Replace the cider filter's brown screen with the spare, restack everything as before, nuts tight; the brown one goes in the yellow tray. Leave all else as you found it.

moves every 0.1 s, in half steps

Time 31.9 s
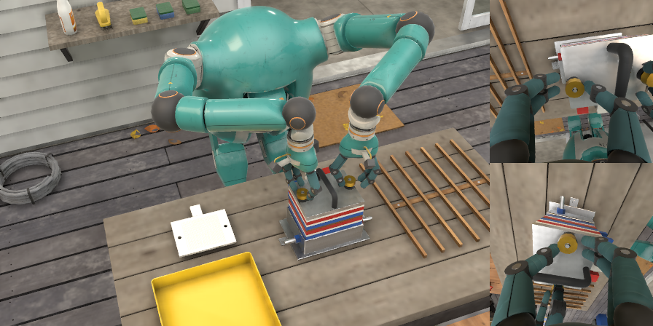C543 R530745491506600502447501585034t500473646i512523646m488524646e454696508 L561746493494600498401494488036t500528646i512474647m488475647e603682559

R499498551 L545500479e510510502
R482498547 L552502497t500497499e522504513
R461498530500500500500t500504499 L544500524
R447498507t500504499e445490507 L527500545t500494499
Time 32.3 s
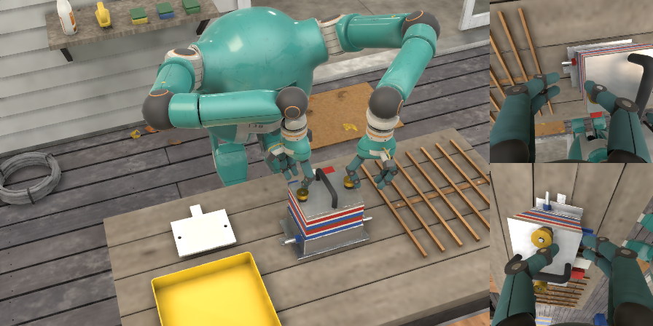C543 R525745499506600502446501584034t500474645i512524646m488525646e449695508 L571746494494600498401494487035t500526645i512474647m488475647e607683561

R449500479t500503499e458494505 L498500557t500496499
R467500456e480508500 L471500547
R496504450t500499500e509510496 L457502519t500501500
R524502456 L454502494
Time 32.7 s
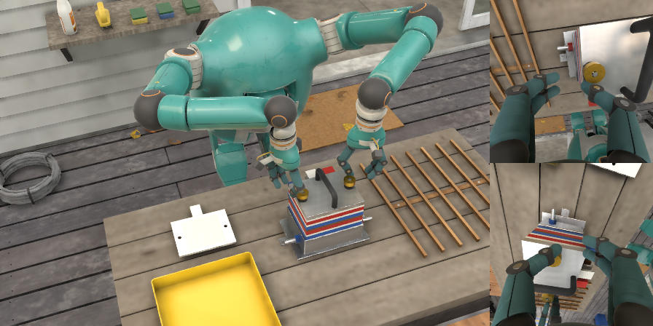C543 R521744491506600502447501585030t500478644i512524646m488525646e444696509 L564746501495600498401495488031t500523644i512474647m488475647e610680565

R542500476t500497501i500501500 L463498474t500504501
R549500498t500495501 L478500460t500505501
R546500522t500496501 L504500454
R532500540 L527500461t500501500
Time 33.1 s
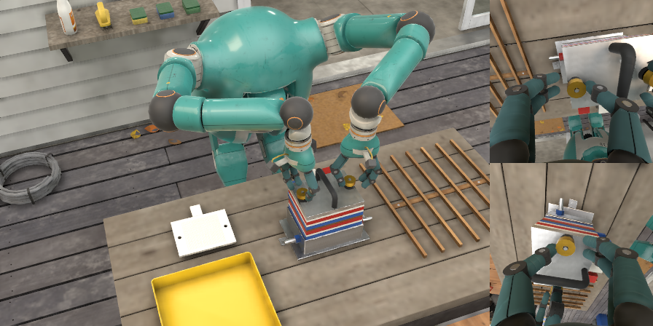C543 R529745491506600502447501585039t500470646i512525646m488525646e453696508 L561746493494600498401494488038t500530646i512475647m488475647e603682559

R510498549 L540498478t500499500
R485498550t500504499 L548498496t500496500
R463498531t500505499 L544500522t500494499
R449498509t500506499 L531502546t500493499
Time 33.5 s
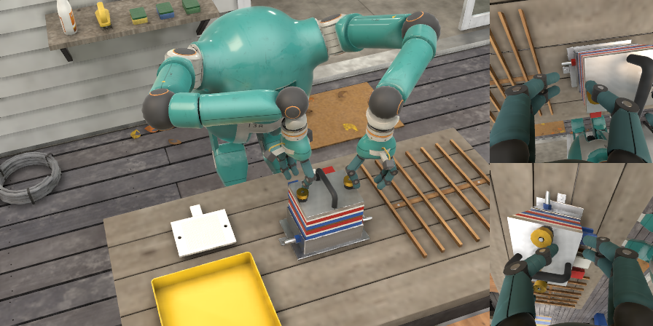C543 R526744499506600502446501584035t500474645i512525646m488525646e449695508 L571746494494600498401494487036t500527646i512475647m488475647e607683561

R449500479 L499502559502502500500t500494499
R465500456t500501500 L469500547e512484521
R494502450t500500501 L457500519t500500499e488486499
R522502456t500498501 L456500495t500502500e471492482
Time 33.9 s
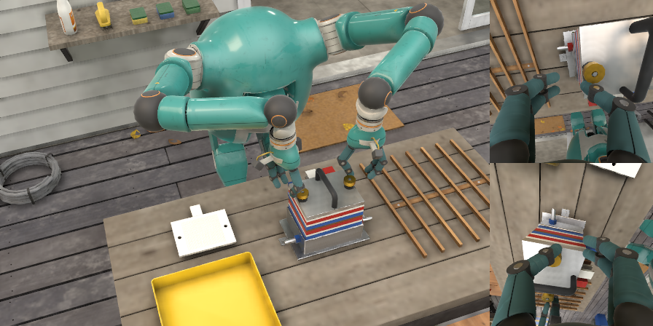C543 R520744491506600502447501585030t500478645i512525646m488525646e444696508 L564746502494600498401494488030t500522644i512475647m488475647e610681565

R542500476t500497500 L463500474t500504501
R547500498t500495501 L478500458t500505502
R546500524t500495501 L504500454t500504501
R534500542 L525500460
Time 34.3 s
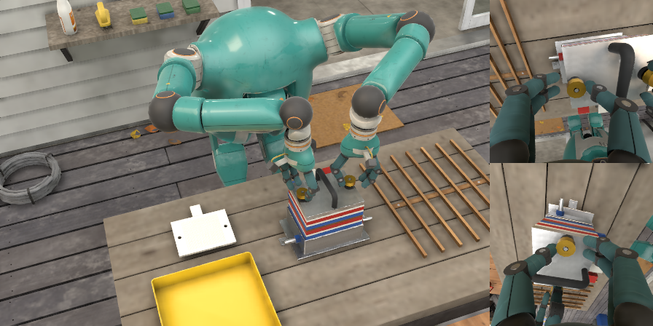C543 R529744491506600502447501585039t500470646i512525646m488525646e453696508 L561746493494600498401494488038t500530646i512475647m488475647e603682559

R509498551 L540500478
R485498550t500504499e472488504 L548498496
R463498531t500505499 L544500524t500495499
R449498509t500507498 L529500545
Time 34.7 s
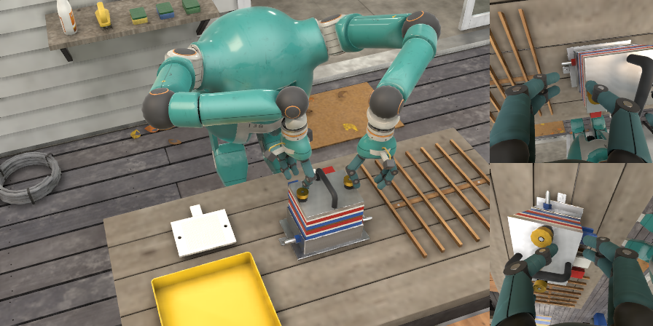C543 R526744499506600502446501584035t500473645i512525646m488525646e449695508 L571746494494600497401494486036t500528646i512475647m488475647e607683561

R447500478t500505499 L498500559t500494499
R463500455 L469500547
R494502450 L457500519
R523502458t500498500 L454500494t500502501e471490483
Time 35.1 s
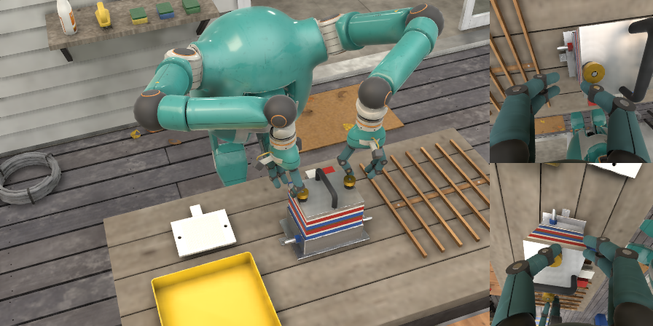C543 R521744490506600502447501585031t500477644i512525646m488525646e444696508 L564746501494600498401494488030t500522645i512475647m488475647e610681565

R542500478t500498500 L465500474t500504501
R547500500t500495501 L478500458t500505501
R546500524t500496501 L504500452t500504501
R534500540 L525500458t500501500
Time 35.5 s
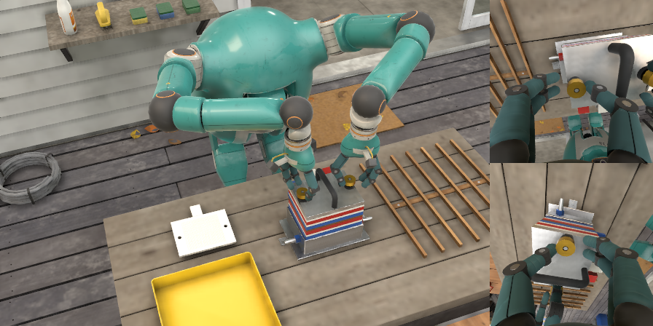C543 R529744491506600502447501585039t500469646i512525646m488525646e453696508 L561746493494600498401494488038t500530646i512475647m488475647e603682559

R510498549t500502500 L540500478
R485498550t500504500 L547500498t500496499
R463498531t500505500 L542500523
R447500509t500506499 L529500545t500494499
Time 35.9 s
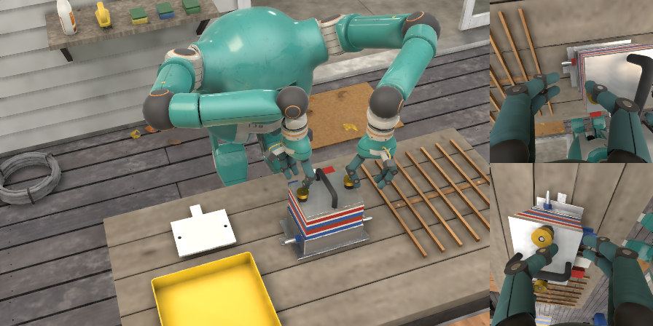C543 R526744499506600502446501584035t500473646i512525646m488525646e449695508 L571746494494600498401494487035t500527645i512475647m488475647e607683561

R447500478t500505499e456496505 L498500557t500495499
R465500456 L469500547
R496502450t500499500 L457500519t500501500
R523504458t500497500 L456502495
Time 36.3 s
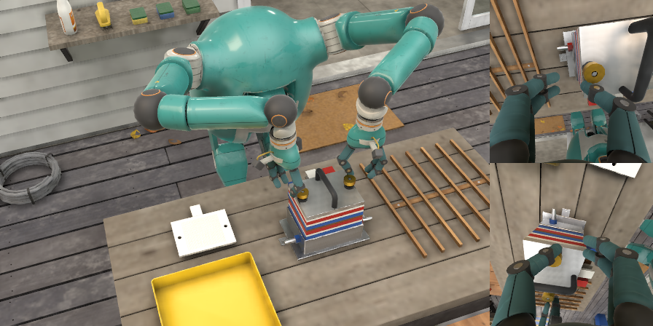C543 R521744490506600503447501585031t500478644i512525646m488525646e444695509 L564746501494600498401494488031t500523644i512475647m488475647e610681565

R540500478 L465500474t500504501
R547500498t500495501 L478500458t500505501
R546500524t500496501 L502500453e470506477
R534500540 L525500460
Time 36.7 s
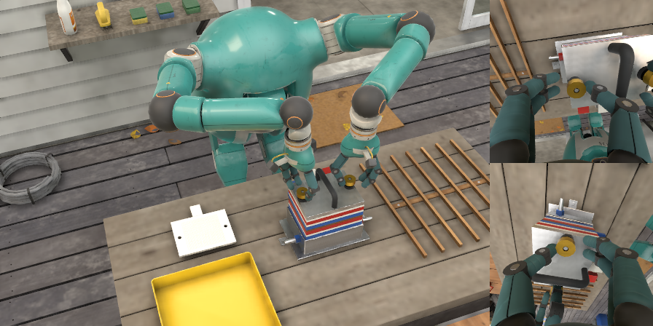C543 R529744491506600502447501585039t500470646i512525646m488525646e453696508 L561746493494600498401494488038t500530646i512475647m488475647e603682559

R509498551 L540498478t500499500
R485496550t500504500 L548498496
R463496531 L544500524t500495500
R447498509t500506499 L529502545t500494499
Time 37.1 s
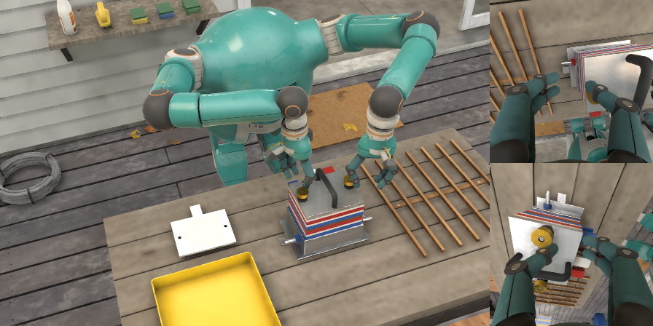C543 R526744499506600502446501584035t500473646i512525646m488525646e449695508 L571745494494600497401494486036t500527646i512475647m488475647e607683561

R447500478 L498502559t500494499
R465500456 L469500547
R496502450 L457500519
R524502456t500498500 L456500495t500502501
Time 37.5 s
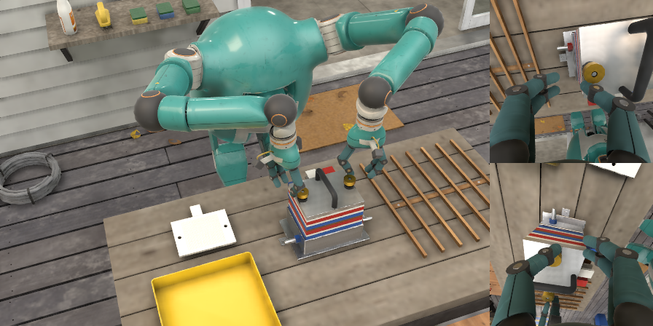C543 R521744490506600502447501585031t500477645i512525646m488525646e444696508 L564745501494600498401494487030t500522645i512475647m488475647e610681565

R540502478t500497500e544496497 L465500474t500504501e465498474
R547500500t500495501 L478500458t500506501
R546498522t500496501 L502500451
R534500540 L525502458t500501500
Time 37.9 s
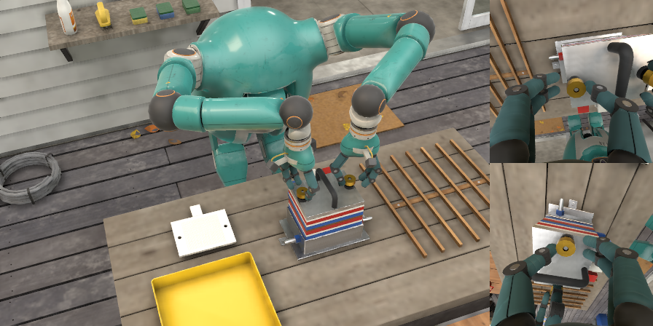C543 R529744491506600502447501585039t500470646i512525646m488525646e453696508 L561746493494600498401494488038t500530646i512475647m488475647e603682559

R509498551t500502500 L540500478
R485498550t500504500 L547498498
R463498531t500505499 L544500524t500496499
R449500509t500506499 L529500545t500494499
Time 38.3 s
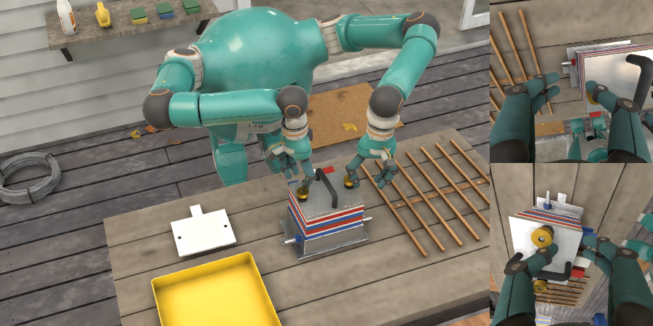C543 R526744499506600502446501584035t500474645i512525646m488525646e449695508 L571746494494600498401494486036t500528646i512475647m488475647e607683561

R447500478t500505499 L498500559t500494499
R463500455 L469498547e512482521
R495502448t500498500 L457500519e488484499
R524502456t500499500 L454502494t500499500i500501499m500501499
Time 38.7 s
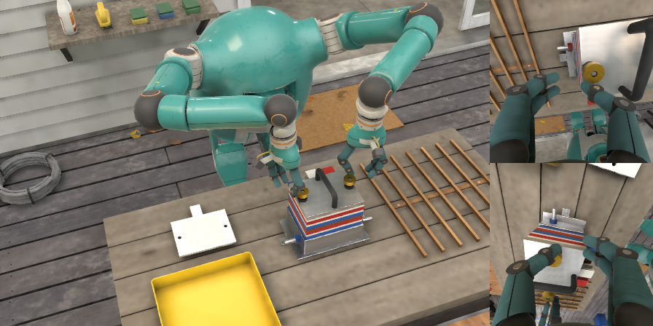C543 R521744490506600502447501585031t500477644i512525646m488525646e444696508 L564745501494600498401494488030t500522645i512475647m488475647e610680565

R545502473t500503500i500498500m500498500 L456502474t500502501i500502500m500502500
R552502487t500506499i500494499m500494499 L464500459
R539500498t500512497i500490498m500490498 L480500467t500503501
R516500501t500498501i500500501m500500501 L496500489
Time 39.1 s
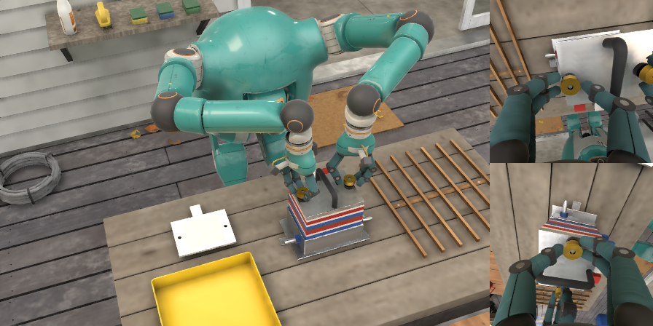C543 R529744487505600502447501585022t500481644i512519645m488521646e454696508 L558746495494600498401494488031t500525646i512476647m488476647e603681559

Rt500494501i500503501m500503501
Rt500492502 Lt500499500
Rt500496500 Lt500499500
Rt500499500
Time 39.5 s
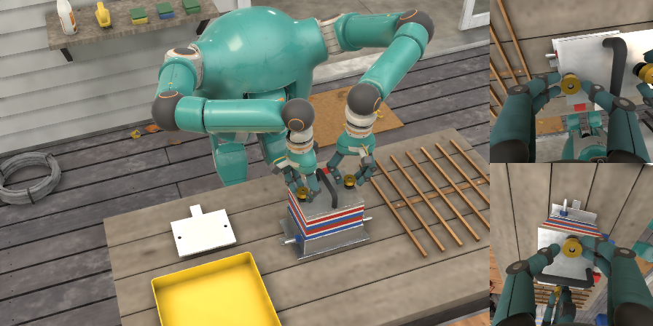C543 R529744487506600502447501585032t500474646i512523647m488524647e454696508 L558745495494600498401494488031t500524646i512476647m488477647e603681559

R503498513t500499500i500502500m500502500 L510500492t500502500i500498500m500498500
R510496537i500502500 L527500477
R506496550 L542500474
R493498552 L552500487
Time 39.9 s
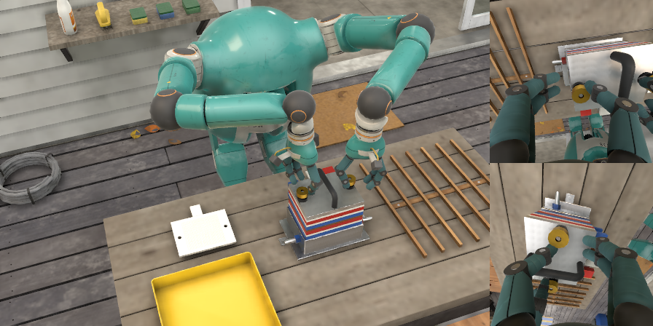C543 R530743495506600502447501584037t500471646i512525647m488525647e454696508 L564745491494600498401494488038t500530646i512475647m488475647e603683558

R473498539t500504499 L549500511
R453498519 L537502537t500496499
R448500493 L513502552t500495499e533484536
R458502466e467502503 L482500553
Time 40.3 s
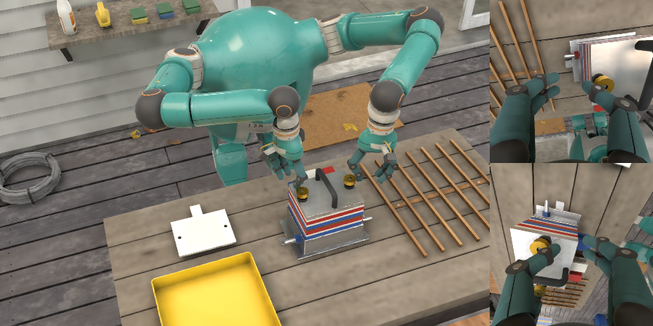C543 R521743497506600502447501584033t500475645i512525647m488525647e445695509 L570745499494600498401494487033t500525645i512475647m488475647e610682564

R483502453t500499500e496498501 L462500535
R513500452 L453500508t500502500
R534502466 L456500484
R544502487t500498501 L469500465t500504501
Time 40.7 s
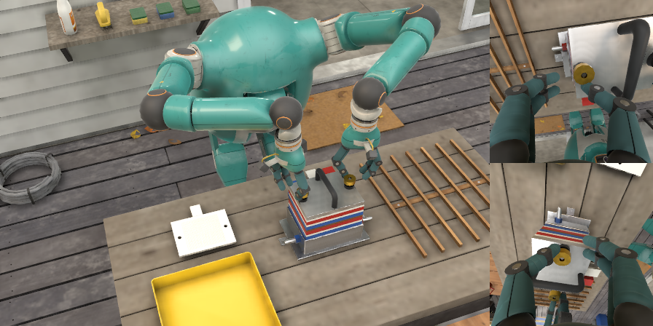C543 R524743488506600502447501585035t500473645i512525647m488525647e448695508 L561745500494600498401494488033t500524645i512475647m488475647e607680563

R547500512 L491500455t500505501
R536500530 L514500454
R517500543 L532500466
R496500548t500504499 L547500483
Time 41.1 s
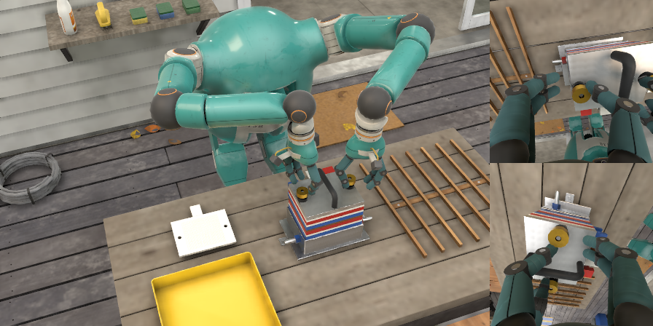C543 R530743495506600502446501584037t500471646i512525647m488525647e454695508 L564745491494600498401494488040t500531646i512475647m488475647e603683558

R471500539 L547500508t500496500
R453500520t500504499 L539500535t500494499
R448500493 L515502552t500495500
R458500466 L485500550t500499500e520482529
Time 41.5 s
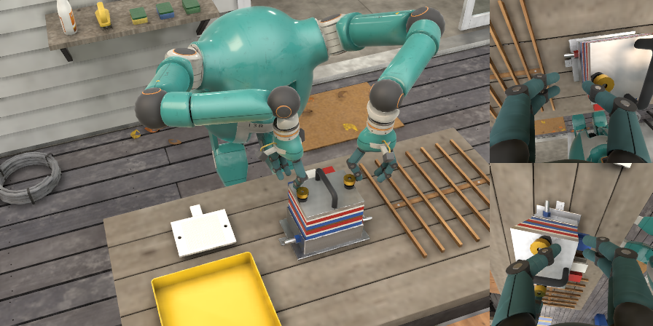C543 R521743497506600502447502584033t500476645i512525647m488525647e445695509 L570745499494600498401494487033t500525645i512474647m488475647e611682564

R483502453t500498500 L465500531
R510502453 L454500506t500501500
R534502464t500502500i500498500m500498500 L454500484t500499500i500502500m500502500
R549502480t500506499i500495499m500495499 L461498465t500500501
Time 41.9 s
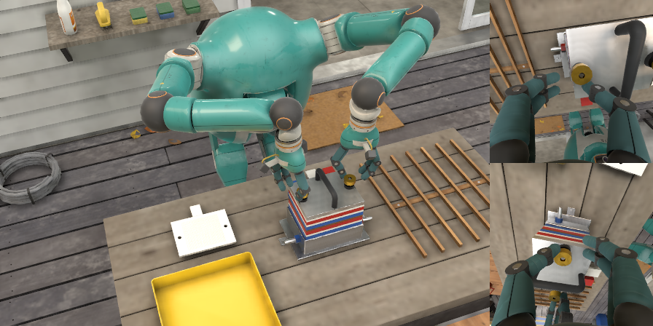C543 R524743488506600502447501585033t500475645i512524647m488525647e448696508 L560745499494600498401494488033t500525646i512475647m488475647e607680563

R546502494t500512497i500491498m500491498 L475500464t500499500
R525500499t500500501i500500501m500499500 L490500481
Rt500496501i500497501m500500501 Lt500494500i500506500m500506500
Rt500504499i500497499m500496499
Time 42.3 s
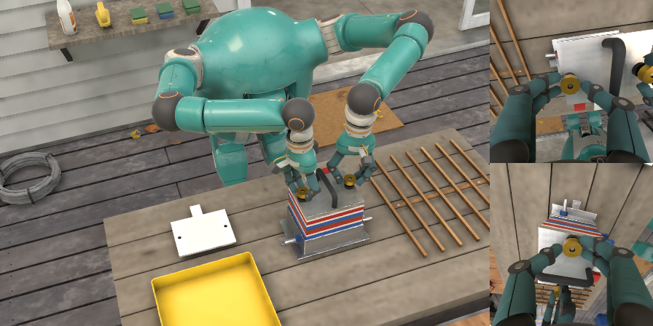C543 R529743487506600502447501585027t500477645i512520647m488522647e454697508 L558745496494600498401494488026t500522646i512478647m488479647e603681559

Rt500520492i500485495m500485495 Lt500498500i500502500m500502500
R500500500500498500500t500532484i500477490m500476490 L500500500500498500500t500493497i500506498m500505498
R500498500t500524489i500481493m500482493 L500498500t500487494i500510496m500509496
R500492500t500518492i500485494m500486495 L500492500500498500500t500486494i500512496m500510496
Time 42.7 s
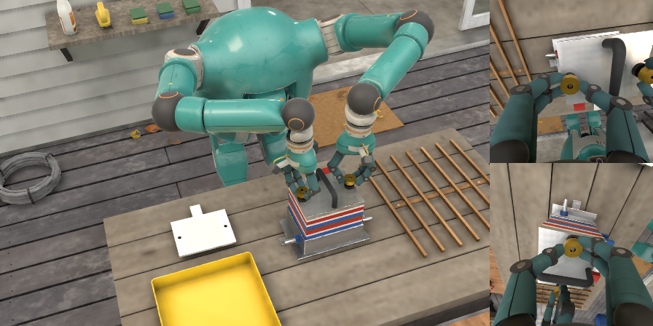C543 R529743487506600502446501584018t500482644i512517646m488518645e454697508 L558745495494600498401494487020t500519645i512480647m488482646e603681559

R500490502t500517493i500486495 L500490500t500486495i500512496m500510497
Rt500516493m500487495 Lt500489497i500511497m500508498
Ri500487495 Lt500489496i500511496
Rt500517493i500486495
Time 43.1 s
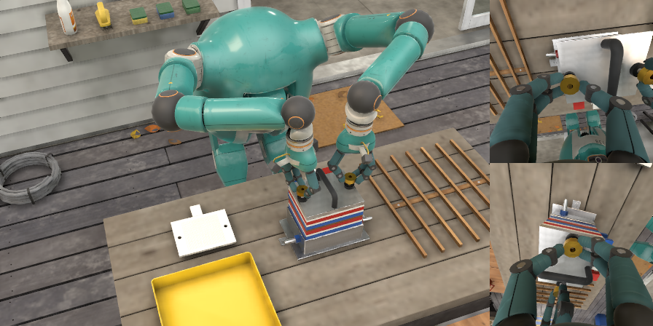C543 R529742487506600502446501584019t500482644i512518646m488518645e454696508 L558744495494600498401494486020t500518645i512480647m488482646e602681559

Lt500490496i500510497m500507498
R500490500 L500492500t500491497i500509497m500506498
R500476500 L500478500
R496468501 L501466504t500492497
